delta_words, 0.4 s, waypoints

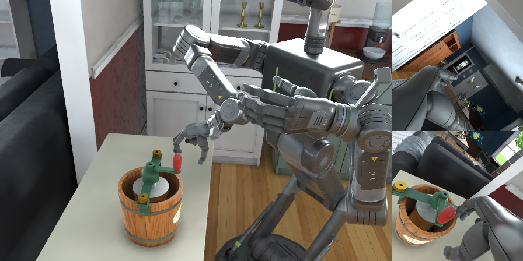R 4 658 981, -13 99 6, -90 -14 41, 62, tips 15 9 124, 24 85 125, 6 86 125, -10 41 66, -22 39 60. L 137 285 670, -74 -16 66, 65 11 75, 96, tips 15 12 123, 21 -106 124, 4 -106 125, -13 -107 122, -28 -104 102. Base. Camera 964, 2 50 87, 100 -4 0

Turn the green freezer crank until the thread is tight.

R left 1 down 1 near 11 tipaway 0 close 1t500500500i500499500m500499500r500500500l500500500 L left 1 up 1 away 2 tipaway 0 B500500500
